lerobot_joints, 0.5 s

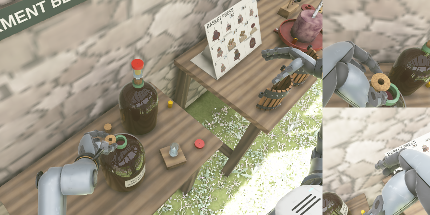R joints 12 53 48 128 80 -91 68, 468 -396 445, 43 71 -55, 88 -48 8, 96, tips 17 -13 122, 29 106 124, 6 107 125, -18 107 121. L joints 31 75 -7 107 -92 65 -115, 562 185 331, 10 -72 -68, -95 -26 14, 15, tips 16 -25 123, 25 -68 124, 6 -45 64, -13 -42 57. Torso joints 516. Camera 159 298 1104, 45 -35 -82, -55 -83 5
{"right_j1.pos": 11.6, "right_j2.pos": 53.4, "right_j3.pos": 48.5, "right_j4.pos": 128.0, "right_j5.pos": 80.1, "right_j6.pos": -91.1, "right_j7.pos": 67.7, "right_grip.pos": 100, "right_thumb_x.pos": 16.8, "right_thumb_y.pos": -12.7, "right_thumb_z.pos": 121.9, "right_index_x.pos": 29.1, "right_index_y.pos": 105.9, "right_index_z.pos": 123.5, "right_middle_x.pos": 5.6, "right_middle_y.pos": 107.0, "right_middle_z.pos": 124.6, "right_ring_x.pos": -18.0, "right_ring_y.pos": 106.8, "right_ring_z.pos": 121.1, "left_j1.pos": 31.3, "left_j2.pos": 74.8, "left_j3.pos": -6.6, "left_j4.pos": 106.8, "left_j5.pos": -91.9, "left_j6.pos": 64.7, "left_j7.pos": -115.4, "left_grip.pos": 16, "left_thumb_x.pos": 15.9, "left_thumb_y.pos": -25.0, "left_thumb_z.pos": 122.9, "left_index_x.pos": 25.4, "left_index_y.pos": -68.0, "left_index_z.pos": 124.5, "left_middle_x.pos": 5.6, "left_middle_y.pos": -44.8, "left_middle_z.pos": 63.7, "left_ring_x.pos": -13.5, "left_ring_y.pos": -42.1, "left_ring_z.pos": 56.6, "t1.pos": 515.8}

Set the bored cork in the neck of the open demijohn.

{"right_j1.pos": 11.7, "right_j2.pos": 53.5, "right_j3.pos": 48.4, "right_j4.pos": 127.9, "right_j5.pos": 80.2, "right_j6.pos": -91.1, "right_j7.pos": 67.8, "right_grip.pos": 100, "right_thumb_x.pos": 16.8, "right_thumb_y.pos": -12.7, "right_thumb_z.pos": 121.9, "right_index_x.pos": 29.1, "right_index_y.pos": 105.9, "right_index_z.pos": 123.5, "right_middle_x.pos": 5.6, "right_middle_y.pos": 107.0, "right_middle_z.pos": 124.6, "right_ring_x.pos": -18.0, "right_ring_y.pos": 106.8, "right_ring_z.pos": 121.1, "left_j1.pos": 35.2, "left_j2.pos": 72.4, "left_j3.pos": -12.0, "left_j4.pos": 108.7, "left_j5.pos": -96.5, "left_j6.pos": 63.9, "left_j7.pos": -110.3, "left_grip.pos": 0, "left_thumb_x.pos": 17.4, "left_thumb_y.pos": -33.0, "left_thumb_z.pos": 121.7, "left_index_x.pos": 24.6, "left_index_y.pos": -59.3, "left_index_z.pos": 122.0, "left_middle_x.pos": 5.6, "left_middle_y.pos": -44.4, "left_middle_z.pos": 63.7, "left_ring_x.pos": -13.2, "left_ring_y.pos": -41.3, "left_ring_z.pos": 57.0, "t1.pos": 515.8}
